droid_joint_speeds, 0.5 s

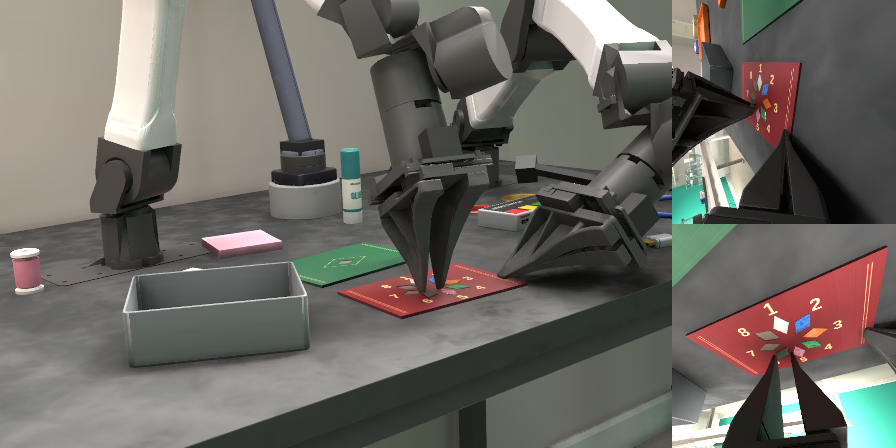R joints 23 14 113 33 107 40, 409 -179 18, 42 -15 -90, 34 94 0, 16. L joints 31 63 52 46 37 24, 430 -91 11, -23 -79 -57, 17 55 -82, 0. Camera 947 -734 236, -75 62 -21, 65 76 -5

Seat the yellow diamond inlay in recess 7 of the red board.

[-0.31, -0.08, -0.39, 0.66, -0.21, -0.13, 1.00, 0.00, 0.00, 0.00, 0.00, 0.00, 0.00, 1.00]
